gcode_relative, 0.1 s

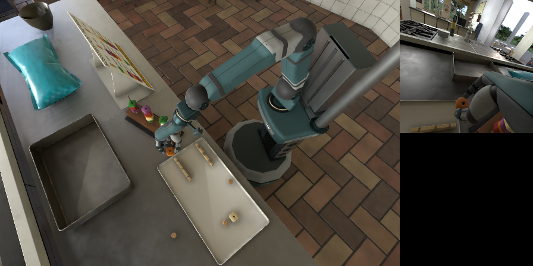R 638 198 142, 5 34 -94, 99 -15 0, 16, tips 15 25 124, 15 67 125, 6 45 63. Camera 583 477 810, -9 -43 -90, -97 23 -1

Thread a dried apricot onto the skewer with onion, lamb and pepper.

G91 G1 X8.5 Y-19.4 Z8.0 A-0.4 B0.0 C-1.7 S1.3
